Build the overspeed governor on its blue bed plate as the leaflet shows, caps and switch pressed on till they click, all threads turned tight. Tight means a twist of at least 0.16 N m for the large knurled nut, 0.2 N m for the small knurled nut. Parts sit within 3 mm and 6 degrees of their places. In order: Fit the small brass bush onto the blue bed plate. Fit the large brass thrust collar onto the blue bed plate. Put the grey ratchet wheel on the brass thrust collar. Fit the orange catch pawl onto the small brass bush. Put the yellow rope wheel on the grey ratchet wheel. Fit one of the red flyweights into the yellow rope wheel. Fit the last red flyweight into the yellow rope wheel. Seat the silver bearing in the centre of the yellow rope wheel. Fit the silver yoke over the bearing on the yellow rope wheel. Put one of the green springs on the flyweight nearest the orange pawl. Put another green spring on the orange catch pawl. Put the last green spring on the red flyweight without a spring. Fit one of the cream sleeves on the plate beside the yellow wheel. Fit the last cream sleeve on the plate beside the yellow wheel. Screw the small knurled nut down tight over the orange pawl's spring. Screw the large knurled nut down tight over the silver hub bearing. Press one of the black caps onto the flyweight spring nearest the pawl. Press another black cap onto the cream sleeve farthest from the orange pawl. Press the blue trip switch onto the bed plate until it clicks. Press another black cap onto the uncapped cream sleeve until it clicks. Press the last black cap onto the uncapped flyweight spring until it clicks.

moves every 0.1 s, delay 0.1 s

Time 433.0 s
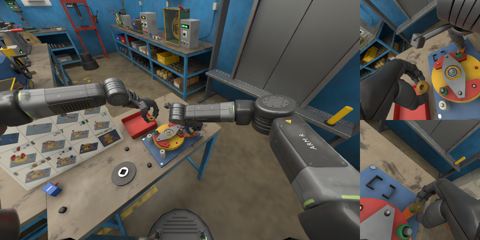C546 R515630355500600500578500562017t510532623i524563625m507565625r490540559l479540553e568561313 L463604353500600500445500416027t516474624i524432625m507433626r490457556l478458551e387544287 E500545

R501499498500529500500
R501499498500529500500t511526490i498487496m498484493r500501499l500501499
R500498499500528500500e478506500
R500498500500527500500
R500499500500526500500t514525490r500501499l500501500e478499500
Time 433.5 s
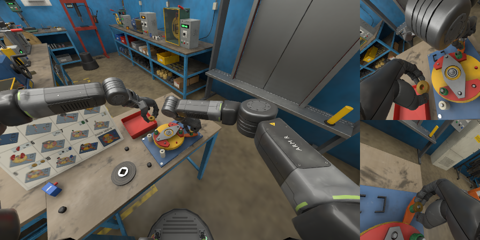C546 R515629355500600500598500518016t509532623i525562625m506564625r490541557l478541551e558565314 L463604353500600500445500416027t516474624i524432625m507433626r490457556l478458551e387544287 E500545

R501499499500518500500
R501498498500508500500
R501499498
hold
Rt514526490r499501499
Rt508515496i498493498m500491497r500501500
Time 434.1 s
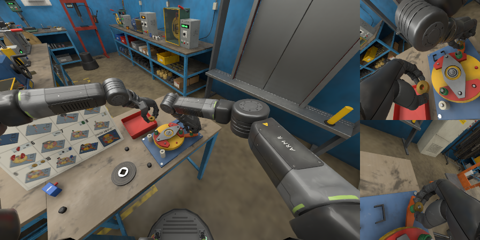C546 R515630355500600499600500498016t511532623i525562625m506565625r490542556l478542551e552565313 L463604353500600500445500416027t516474624i524432625m507433626r490457556l478458551e387544287 E500545

R502499498t500501500i500499500m500499500r500499500
Rt499499500i500501500m500501500r500499500
R503499498t500499500i500502500m500501500
R503499498500492500500t501501500i499500500m500499500
R503499499500475500500t501500500m500500499e517490501
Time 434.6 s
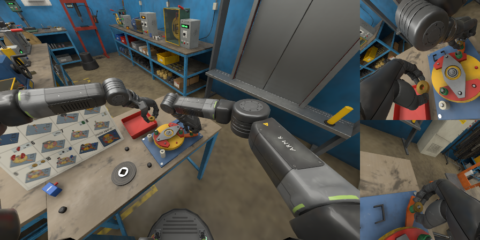C546 R515630355500600499600500498020t510530624i525564625m506566626r490542556l478542551e553565314 L463604353500600500445500416027t516474624i524432625m507433626r490457556l478458551e387544287 E500545

R502499499500460500500t501496500i500504500m500504500r500500501l500499501
R502499499500454500500t503495500i499506500m500504500r500500503l501498503
R502499499500454501500t504495500i499505500m500502500r500499503l501497504e534484498
R502498499500454501500t503498500i499502500r500499506l501499505
R500498498500462500500t502505500i500494500m500495500r500499507l500499506
